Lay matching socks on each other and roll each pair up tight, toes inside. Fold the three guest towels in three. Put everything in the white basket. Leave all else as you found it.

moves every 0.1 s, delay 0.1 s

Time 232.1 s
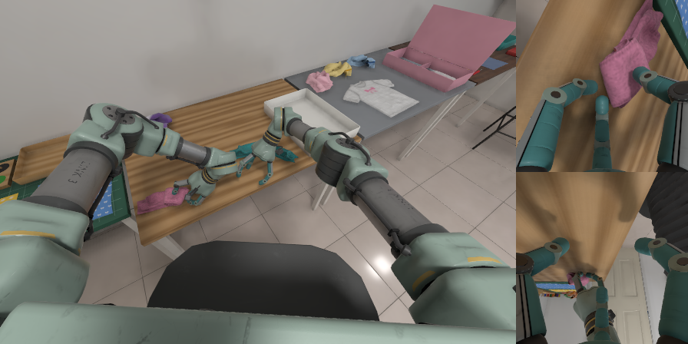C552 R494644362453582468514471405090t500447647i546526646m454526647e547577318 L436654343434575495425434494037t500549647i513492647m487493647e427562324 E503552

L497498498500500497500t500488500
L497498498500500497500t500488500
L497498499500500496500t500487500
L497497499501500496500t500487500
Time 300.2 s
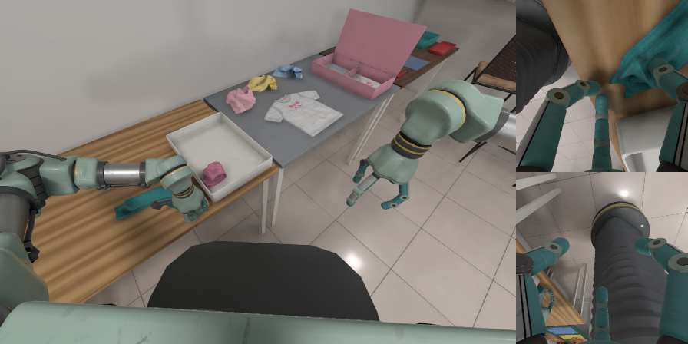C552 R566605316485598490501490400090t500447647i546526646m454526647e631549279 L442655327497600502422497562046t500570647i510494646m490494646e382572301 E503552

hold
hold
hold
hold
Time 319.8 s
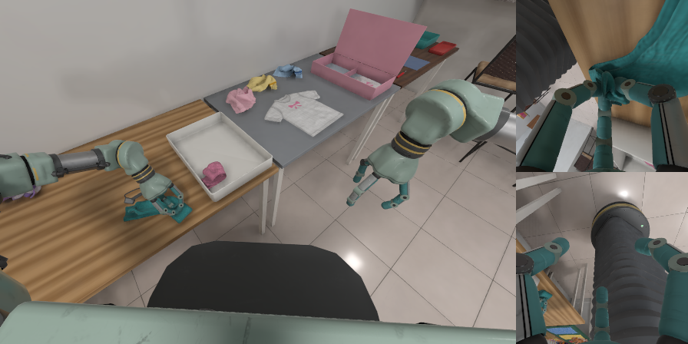C552 R566605316485598490501490400090t500447647i546526646m454526647e631549279 L427650327540587472428549549008t500523646i505502644m495502644e371564291 E503552

L503502497512500518500
L503502497512500518500
L503502497512500517500
L503501498512500517500
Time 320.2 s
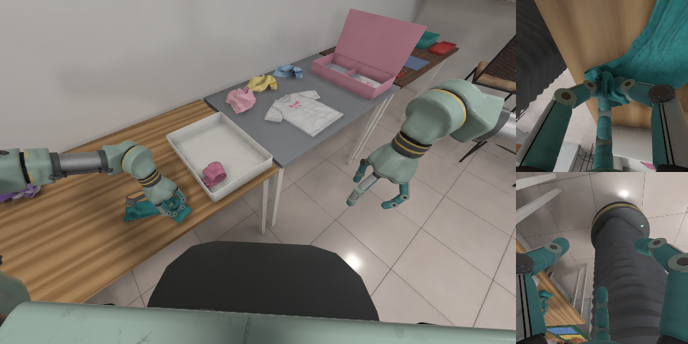C552 R566605316485598490501490400090t500447647i546526646m454526647e631549279 L428651327522596484421527554008t500524646i505503644m495502644e371561292 E503552

L503501498513500517500
L503502497513500518500t500499500
L503502498513500518500
L503503497512500518500
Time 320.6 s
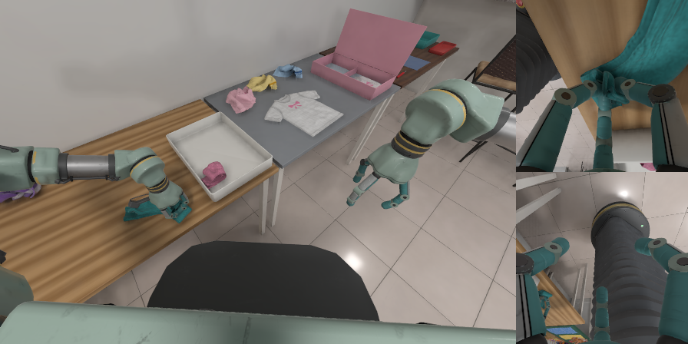C552 R566605316485598490501490400090t500447647i546526646m454526647e631549279 L428652327504600497418505557008t500524646i505503644m495502644e373559295 E503552

L503503498512500517500e522501523
L503503498512500516500
L503503498511500515500
L503503498510500513500
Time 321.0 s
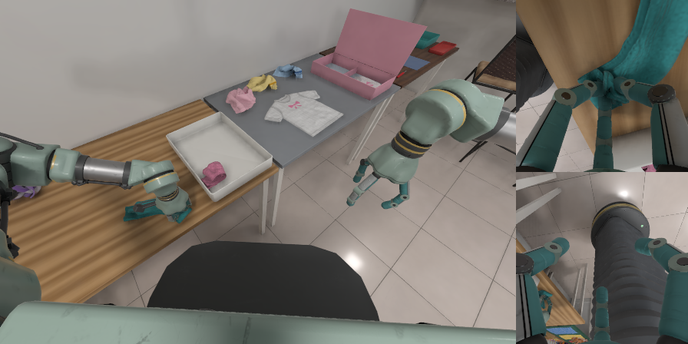C552 R566605316485598490501490400090t500447647i546526646m454526647e631549279 L428653326486599509419483556008t500523647i505503644m495502643e379559301 E503552

L502502498508500510500
L501501498505500507500
L500500499
hold
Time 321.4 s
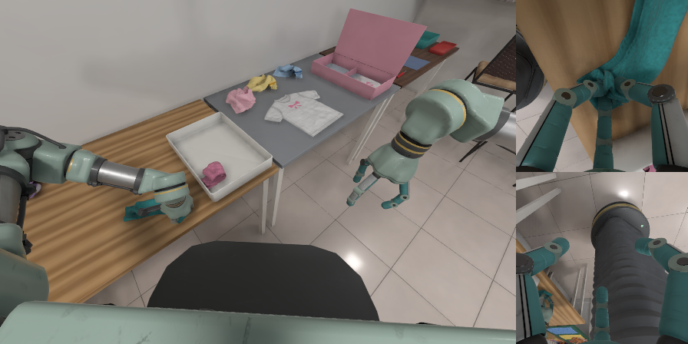C552 R570612318485598490501490400090t500447647i546526646m454526647e635556281 L433661329475595517422470554008t500524647i505503644m495502643e389567309 E503552

hold
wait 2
Lt500506500i502493502m496493503
Lt500508501
Lt500509501i502493502
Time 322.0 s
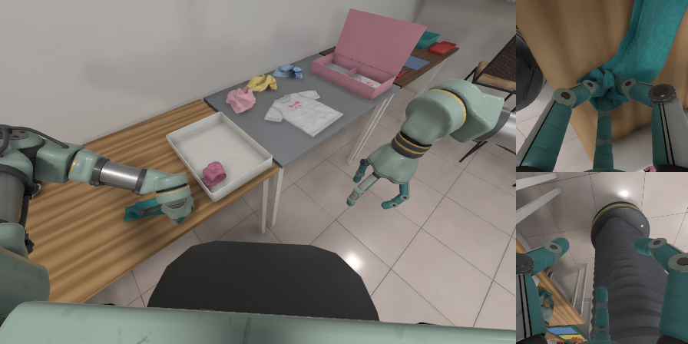C552 R566605316485598490501490400090t500447647i546526646m454526647e631549279 L428654326474595517422469554010t500526647i506501645m494500644e385560307 E503552

Lt500509501i504495502m497496502
Lt500509501
Lt500508500i504496502
Lt500508500
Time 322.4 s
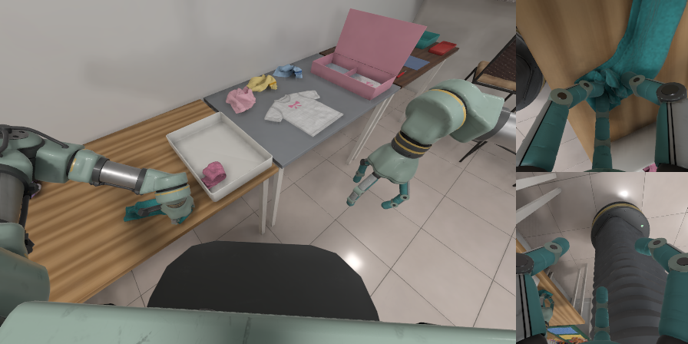C552 R566605316485598490501490400090t500447647i546526646m454526647e631549279 L428654327474595517422469554020t500537648i507498645m493496645e385560307 E503552

Lt500508499
Lt500508499
Lt500508499
Lt500507499
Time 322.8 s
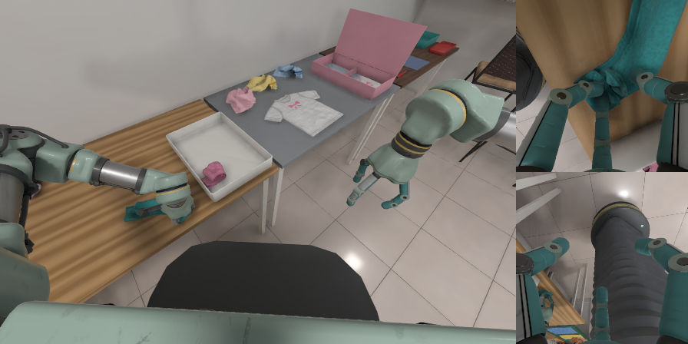C552 R566605316485598490501490400090t500447647i546526646m454526647e631549279 L428654327474595517422469554026t500547647i507497645m493496645e385560307 E503552

hold
hold
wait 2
L500501499499500499500
L499498499499500498500
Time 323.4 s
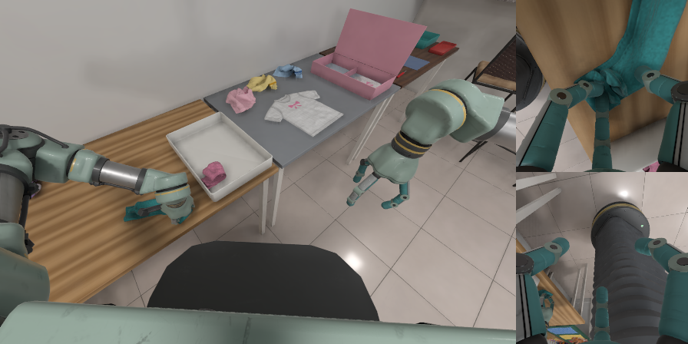C552 R566605316485598490501490400090t500447647i546526646m454526647e631549279 L428654327474595517422469554030t500553646i507497645m493496645e385560307 E503552

L499494499498500497500
L498489499498500497500
L499485499498500496500
L499484500498500496500
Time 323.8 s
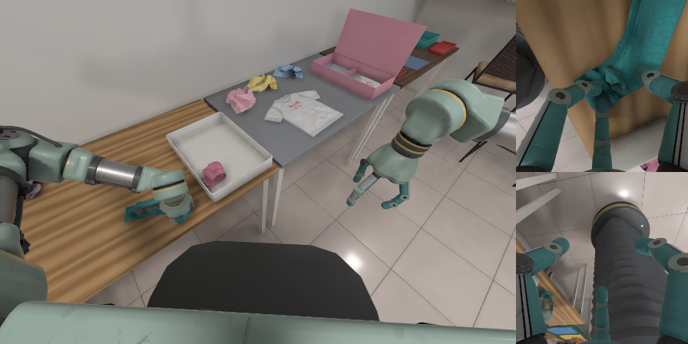C552 R570612318485598490501490400090t500447647i546526646m454526647e635556281 L433659329477596516421472555033t500553646i509495646m491495646e388567308 E503552

L499485500498500496500
L500488500497500497500
L501491499497500497500
L503494497498500497500
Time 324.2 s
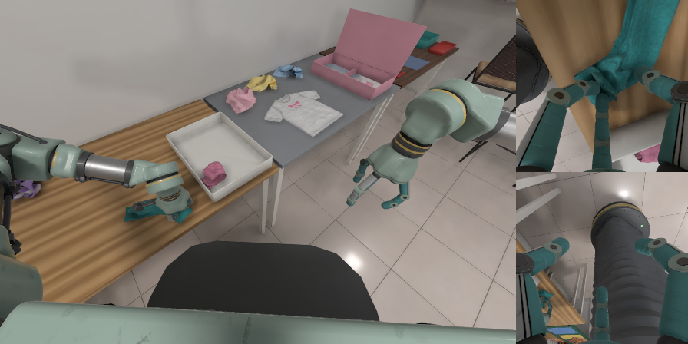C552 R570612318485598490501490400090t500447647i546526646m454526647e635556281 L433655330481597513420476555034t500553646i510495647m490495647e385564306 E503552

L505495496498500497500
L508496494498500497500e501496502
L510496493498500497500
L512496491498500497500
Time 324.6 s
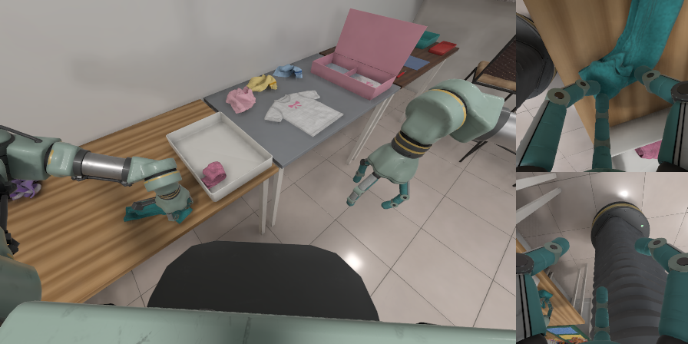C552 R566605316485598490501490400090t500447647i546526646m454526647e631549279 L430647326484598511419480555035t500553646i510494647m490495647e380556302 E503552

L514496491498500497500
L515497490498500497500
L514498490498500497500
L512499491
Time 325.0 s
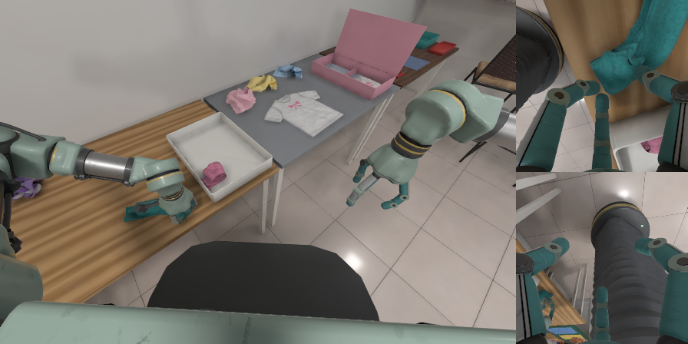C552 R566605316485598490501490400090t500447647i546526646m454526647e631549279 L434647323487599509419484556035t500553646i510494647m490495647e381556304 E503552

L510499493499500498500
L507499495
hold
hold
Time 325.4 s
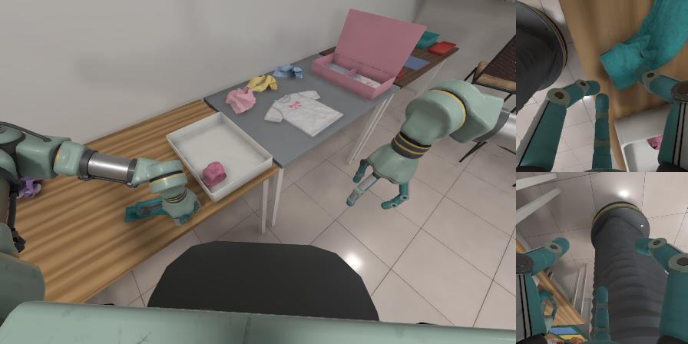C552 R566605316485598490501490400090t500447647i546526646m454526647e631549279 L438647321489599508418486556035t500553646i510494647m490495647e382557305 E503552

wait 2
L500500499
L500502499
L500504499499500499500
L500506498
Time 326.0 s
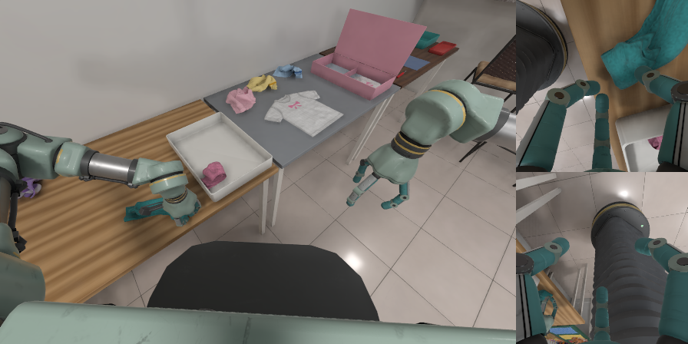C552 R566605316485598490501490400090t500447647i546526646m454526647e631549279 L438647321489599508418487556035t500553646i510494647m490495647e383557305 E503552

L500507498499500498500
L500508498
L500509498499500498500
L500509498
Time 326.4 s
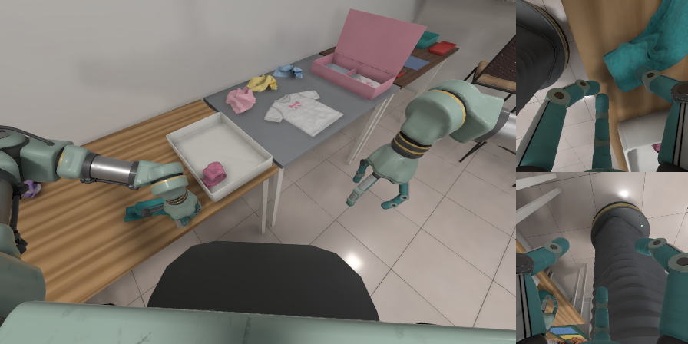C552 R566605316485598490501490400090t500447647i546526646m454526647e631549279 L438650321490599506418488556035t500553646i510494647m490495647e382559304 E503552

L500510498499500498500
L500510498
L500509498499500498500
L500508499
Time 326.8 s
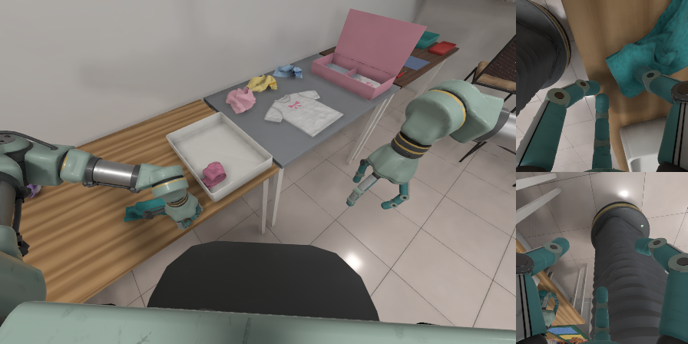C552 R566605316485598490501490400090t500447647i546526646m454526647e631549279 L438653320492600505418491556035t500553646i510494647m490495647e382561304 E503552

L501506499
L501505498499500499500
hold
L500501499
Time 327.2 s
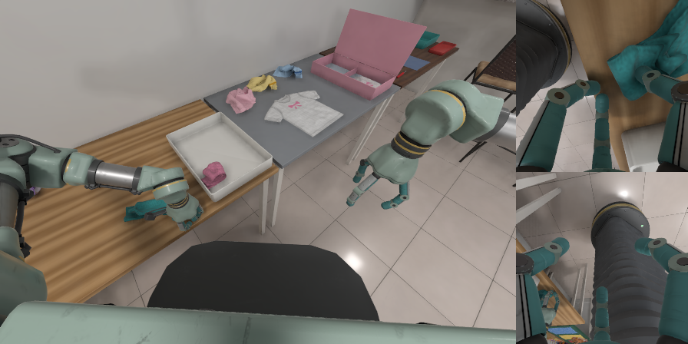C552 R566605316485598490501490400090t500447647i546526646m454526647e631549279 L438655320493600504418492556035t500553646i510494647m490495647e382563303 E503552

hold
hold
hold
hold
Lt500499500i499500500m501500500
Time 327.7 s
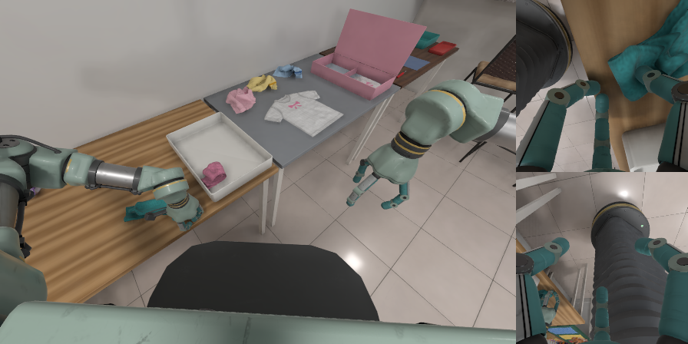C552 R566605316485598490501490400090t500447647i546526646m454526647e631549279 L438655320494600504418492556035t500553646i510494647m490495647e382563303 E503552

L499500499t500495500i498501500m501501500
L498500500501500500500
L497500501t500495500
L496500501t500495500m501500500
L496500501500500501500t500495500
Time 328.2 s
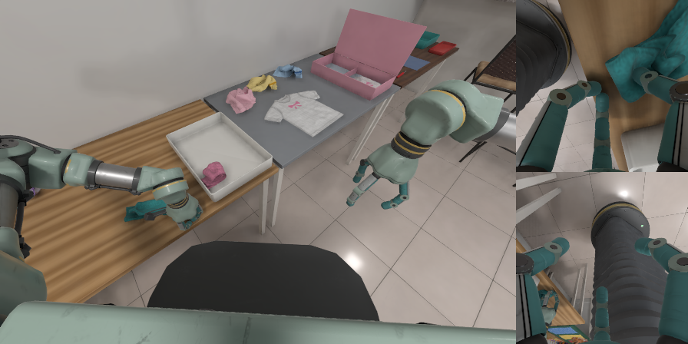C552 R566605316485598490501490400090t500447647i546526646m454526647e631549279 L438656321493600505418492556030t500549646i508495647m491495647e382563303 E503552

L496500502t500495500
L496499502500500501500t500495500
L496499502t500495500
L496499501501500500500t500496500
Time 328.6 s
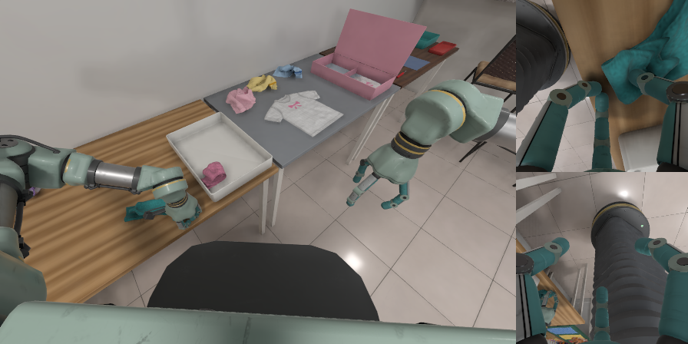C552 R566605316485598490501490400090t500447647i546526646m454526647e631549279 L437656322492600505418491556027t500544646i508495647m492495647e382563303 E503552

L496500501t500496500
L496500501501500501500t500496500
L496500501t500496501
L496499502t500496501
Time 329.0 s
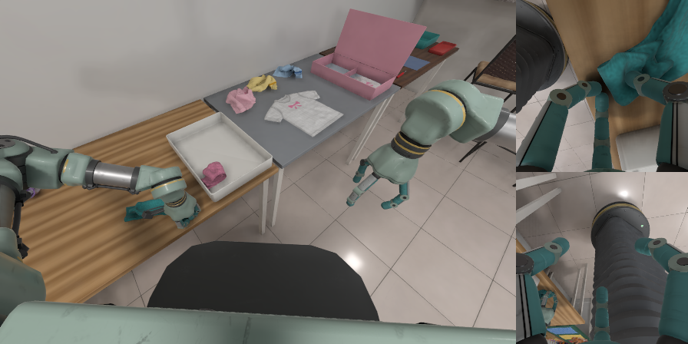C552 R566605316485598490501490400090t500447647i546526646m454526647e631549279 L436656322492599506418490556023t500539646i508495647m492495647e381563303 E503552

L496499502501500501500t500496500
L496500501t500495500
L496500501501500501500t500495500
L496500501501500501500t500495500
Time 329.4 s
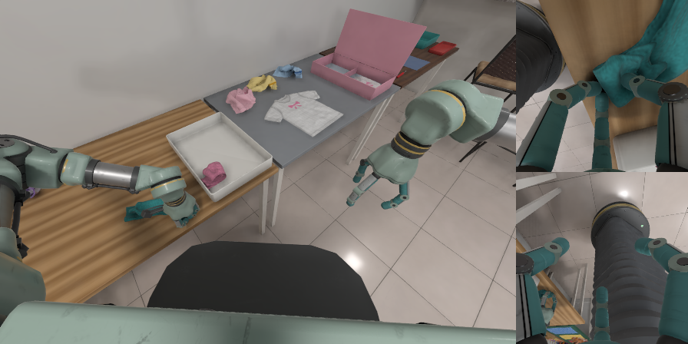C552 R566605316485598490501490400090t500447647i546526646m454526647e631549279 L434656323490599507418488556020t500534646i508495647m492495647e381563303 E503552

L496499501501500502500t500495500
L496500501501500502500t500495500
L497500501501500502500t500495500
L497500501501500502500t500495500e503497504
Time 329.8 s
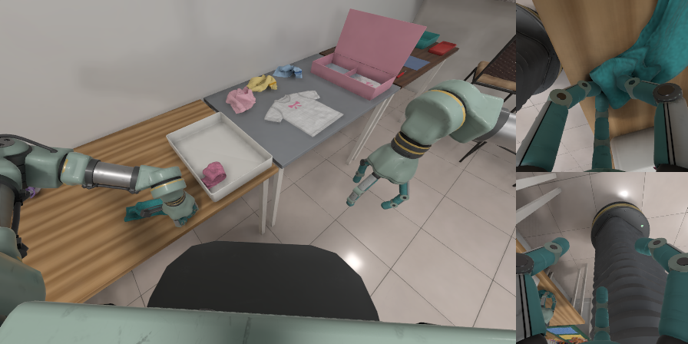C552 R566605316485598490501490400090t500447647i546526646m454526647e631549279 L433656324488599508418486556016t500528646i508495647m492495647e381562303 E503552

L497499501502500502500t500495500
L496499501502500502500t500495500
L496499501502500502500t500495500
L496500502502500503500t500495500
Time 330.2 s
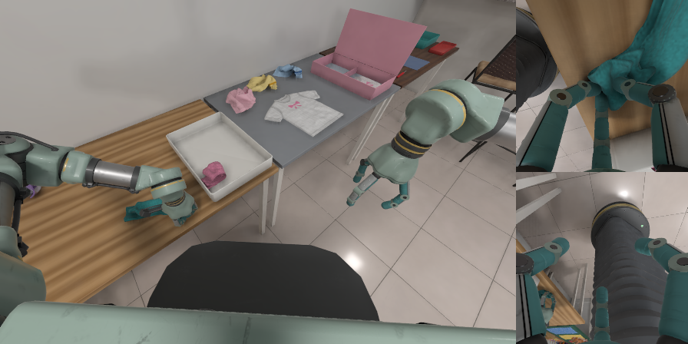C552 R566605316485598490501490400090t500447647i546526646m454526647e631549279 L432655324486599510419483556013t500523647i508495647m492495647e382561303 E503552

L497500502502500503500t500495500
L497500502503500504500t500495500
L497499501503500504500t500495500
L497500501503500504500t500495500
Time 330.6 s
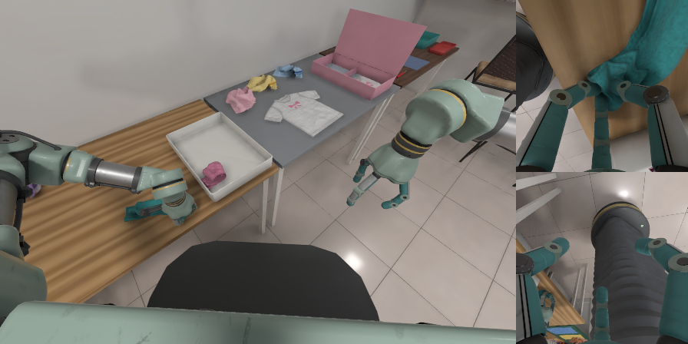C552 R566605316485598490501490400090t500447647i546526646m454526647e631549279 L431655325483598512419479555010t500518647i508495647m492494647e383561304 E503552

Lt500494500
L498500500t500494500
Lt500495499i499502499
Lt500494497i493506496m507505496
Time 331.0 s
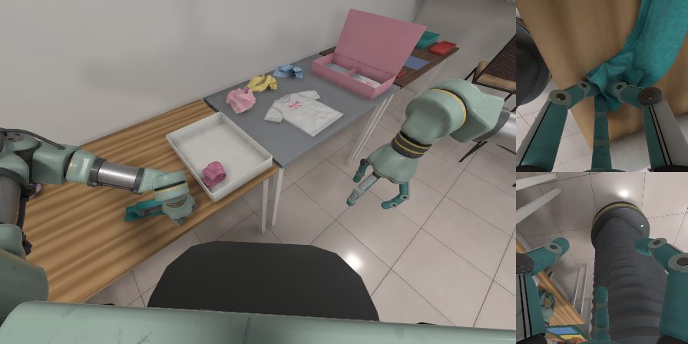C552 R566605316485598490501490400090t500447647i546526646m454526647e630549279 L430655326480597514420475555008t500515648i508494647m492494647e384561305 E503552

Lt500489494i487509492m513509492
Lt500488493i486510491m514510491
Lt500487494i487509492m513510492
Lt500487493i486509491m513510491
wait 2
L500497500497499496500t500487494
L500494500494498492500
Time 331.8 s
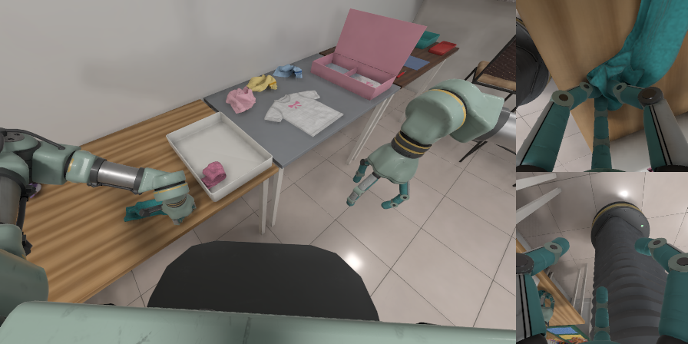C552 R566605316485598490501490400090t500447647i546526646m454526647e631549279 L430655326480597514420475555003t500514647i505496646m495495646e384561305 E503552

L500491501492498488500
L499490500491498486500
L499490501491498486500i487508492
L499490501491497486500m512509492
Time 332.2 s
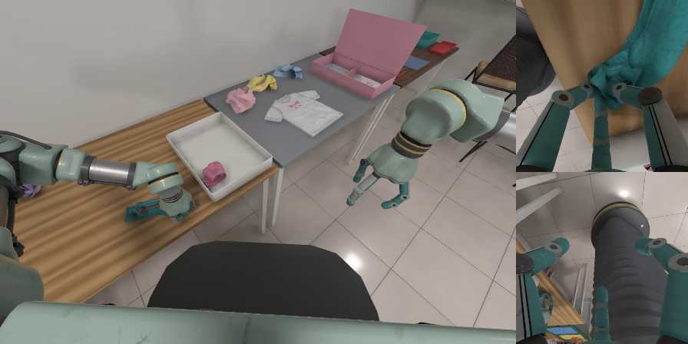C552 R570612318485598490501490400090t500447647i546526646m454526647e635556281 L435661329489599507418487555003t500514647i505496646m495495646e384567305 E503552

L499490501491497486500t500488494i488508492
L498490501491497486500m512508492
L498490501491497486500t500489495i489507493m511508493
L497490501492497486500
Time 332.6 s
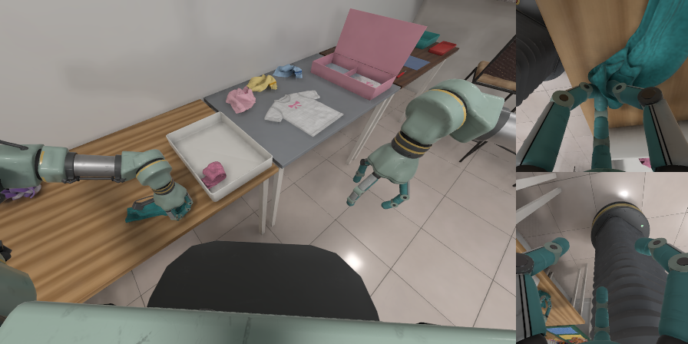C552 R566605316485598490501490400090t500447647i546526646m454526647e631549279 L431651326504600497415505552003t500514647i505496646m494495646e375559296 E503552

L497490501492496485500i490507493
L496490501492496485500t500490495m510507493
L496490502492496485500m510507494
L496490502492496485500i491507494m509507494
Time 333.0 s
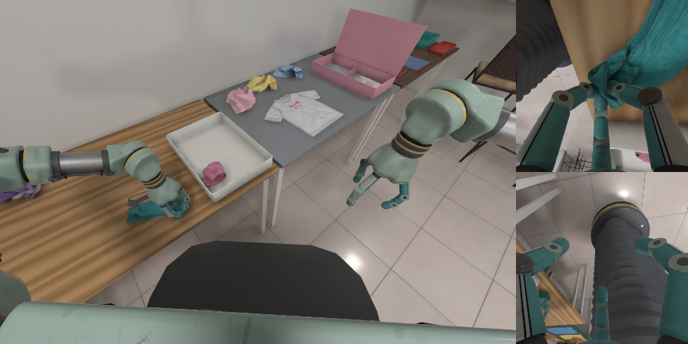C552 R566605316485598490501490400090t500447647i546526646m454526647e631549279 L430648326519598489415522548003t500514647i505496646m494495646e371559292 E503552

L495491502493496486500
L495493502493495486500
L495494502493495486500
L494496502493495486500
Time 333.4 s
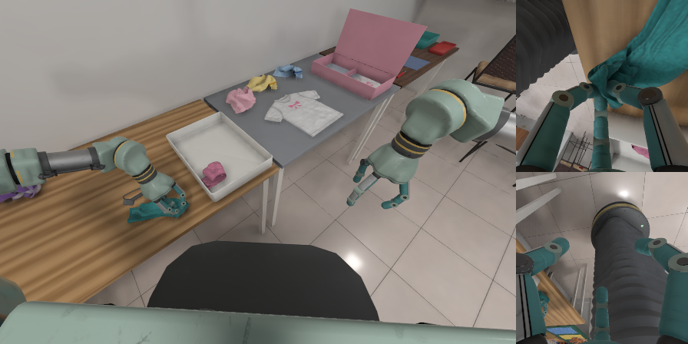C552 R566605316485598490501490400090t500447647i546526646m454526647e631549279 L429645327534592482418539542003t500514647i505496646m494495646e369560288 E503552

L493497503493495486500
L492497503494495486500
L492497503494495486500
L492498503495495487500
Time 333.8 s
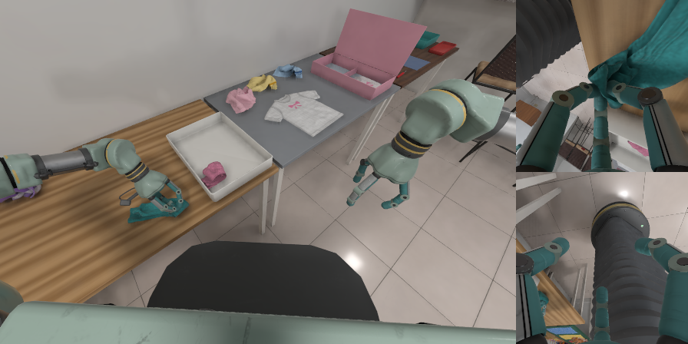C552 R566605316485598490501490400090t500447647i546526646m454526647e631549279 L428644328549584478423554534003t500514647i505496646m495495646e368562286 E503552

L492498503495495488500
L492499503496495489500
L492499503496495490500
L492500503497495491500
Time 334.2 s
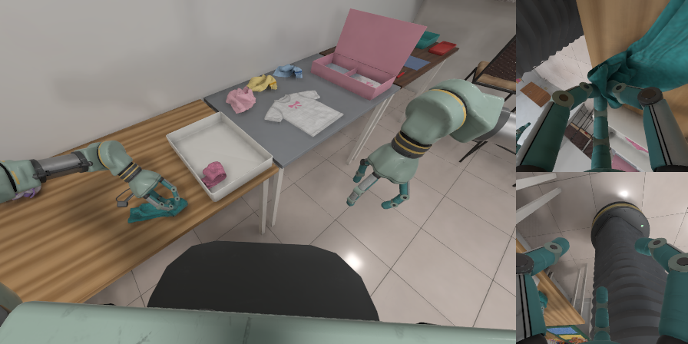C552 R566605316485598490501490400090t500447647i546526646m454526647e631549279 L426644329561576476429565527003t500513647i505496646m495495646e368565285 E503552

L492500503498496493500
L492502503498496493500
L492502503498496494500
L491503503498496495500
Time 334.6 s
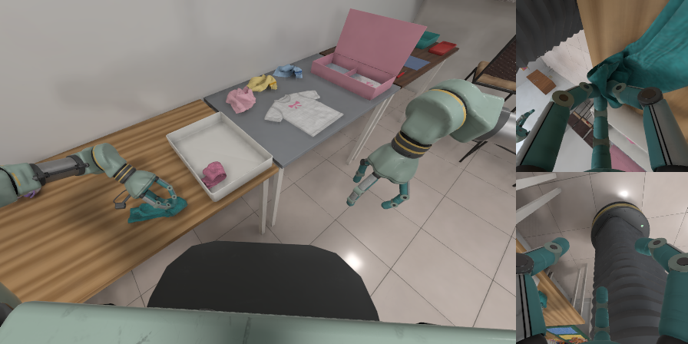C552 R566605316485598490501490400090t500447647i546526646m454526647e631549279 L423644330568569477434572522003t500513647i506496646m495495646e368567284 E503552

L491503503499496496500
L492503503499496496500
L492504503
L493504502499497498500
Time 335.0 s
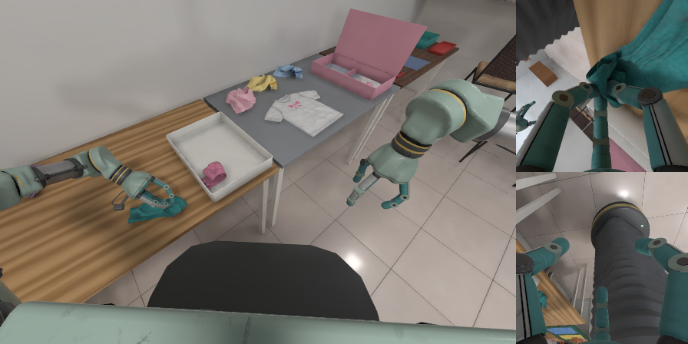C552 R566605316485598490501490400090t500447647i546526646m454526647e631549279 L421645332573565479437576518003t500513647i506496646m495495646e368570284 E503552

L493504502
L494504502500498499500
L494504502500498499500
L494504502
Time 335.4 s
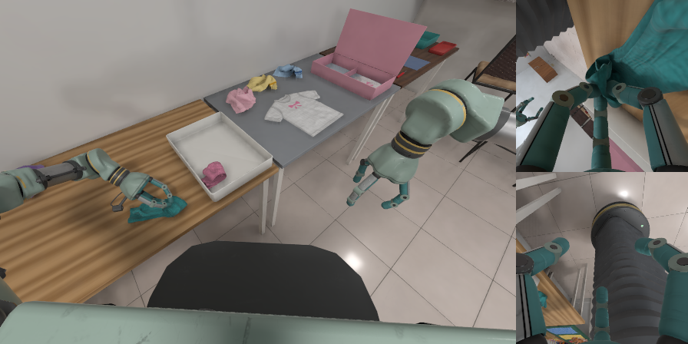C552 R566605316485598490501490400090t500447647i546526646m454526647e631549279 L418647333575564481438577515003t500513647i506496646m495495646e369571285 E503552

L494504502
L495503502500499500500m509508494
L496502502
hold
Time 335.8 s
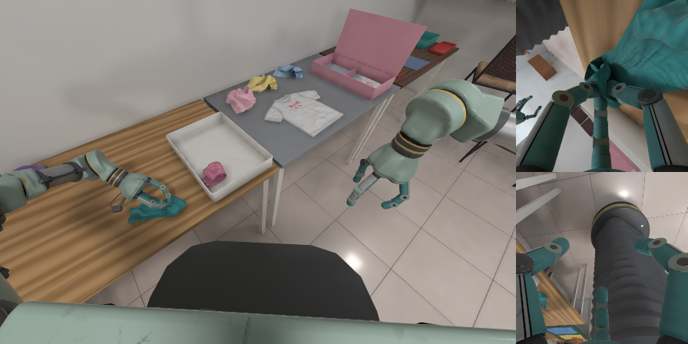C552 R566605316485598490501490400090t500447647i546526646m454526647e631549279 L416649334575563482439578514003t500513647i506496646m495495646e370572285 E503552

hold
L500499499
Lt500491496
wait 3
Lm509507494
L501498499
Li491506494
hold
L501499499
